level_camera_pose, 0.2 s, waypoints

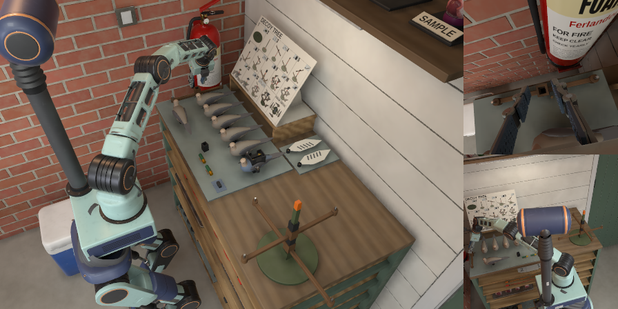R -161 1002 1447, -21 88 42, 90 0 44, 45. Base. Camera 1092, 0 72 70, 100 0 0
R460750612479588542590500544045 B500500500

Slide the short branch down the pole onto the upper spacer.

R460750612479588543590500544044
